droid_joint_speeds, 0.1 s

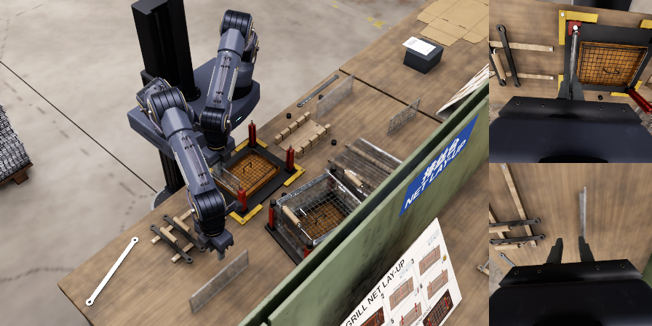R joints 11 48 -20 53 -4 73 69, 586 -437 139, 0 1 -100, 100 -2 0, 30. L joints -56 61 -3 70 -10 65 60, 374 -219 146, 1 0 -100, 0 100 0, 4. Torso joints 531. Base. Camera 1244 -926 1430, -48 46 -75, 71 70 -4

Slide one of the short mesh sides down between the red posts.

[0.00, 0.00, 0.00, 0.01, 0.00, 0.00, 0.00, 0.73, 0.02, 0.16, -0.02, 0.11, -0.01, -0.27, 0.03, 1.00, 0.000, 0.000, 0.000, 0.00]
